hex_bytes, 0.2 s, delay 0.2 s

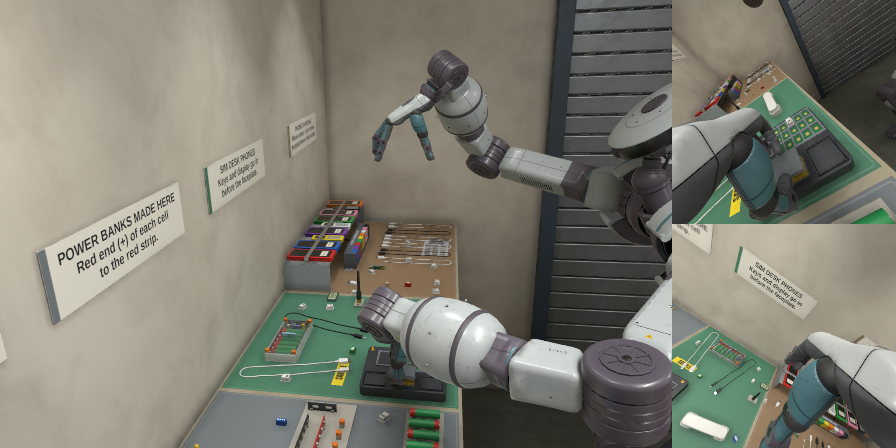R 177 289 1477, 1 100 0, -98 0 20, 119, tips 21 -14 152, 30 130 154, 6 130 155. L 120 720 1082, 1 100 5, -20 6 -98, 21, tips 24 -29 134, 25 -85 136, 9 -56 80. Base. Camera 773, -1 31 95, 100 4 0

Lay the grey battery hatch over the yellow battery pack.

8008008008008008000008008008008008008008008008007FF8048557AD853817F4A800800800800800800800800800800800800
